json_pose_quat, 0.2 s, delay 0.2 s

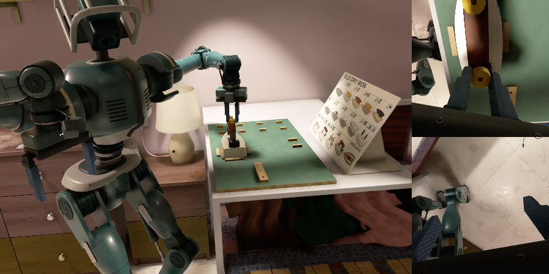R 307 -370 275, 0 0 -100, 0 -100 0, 110. L 268 365 164, 0 0 -100, 95 33 0, 24. Base. Camera 901 -714 603, -53 76 -38, 83 56 -6
{"right": {"position": [0.307, -0.370, 0.275], "rotation": [0.000, 1.000, 0.000, 0.000], "gripper": 0.110}, "left": {"position": [0.268, 0.365, 0.164], "rotation": [0.002, -0.580, -0.814, 0.001], "gripper": 0.024}, "base": [0.000, 0.000, 0.000]}

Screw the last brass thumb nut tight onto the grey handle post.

{"left": {"position": [0.266, 0.363, 0.162], "rotation": [0.001, -0.566, -0.824, 0.003], "gripper": 0.015}}
